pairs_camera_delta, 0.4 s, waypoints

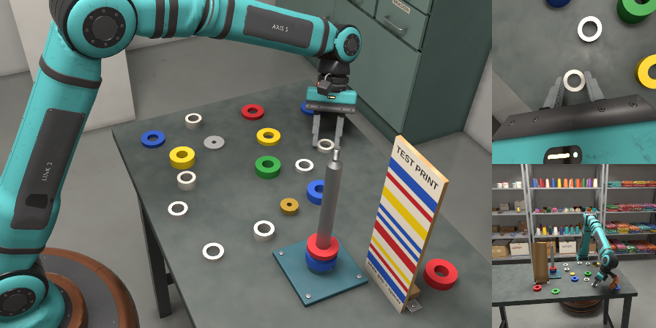R 185 -52 1263, -7 96 26, -99 -11 11, 39. Camera 812, 1 -75 -66

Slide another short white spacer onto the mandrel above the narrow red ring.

position x=+0 y=-31 z=-41 grip=-10
